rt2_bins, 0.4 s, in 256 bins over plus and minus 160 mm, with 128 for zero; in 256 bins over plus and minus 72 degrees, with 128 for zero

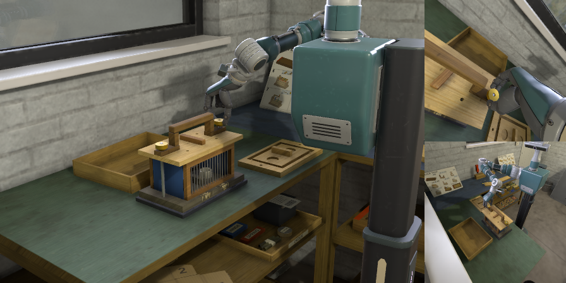R 454 -157 1042, 0 -1 -100, 99 -13 0, 28, tips 15 24 125, 24 66 126, 7 67 126, -10 40 66, -22 39 59. Base. Camera -316 1100 1486, 50 -80 -33, -85 -53 -1

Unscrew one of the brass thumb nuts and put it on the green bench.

0 128 127 128 128 129 188 230 130 141 123 127 122 127 128 123 126 128 128 124 129 129 126 128 128 128
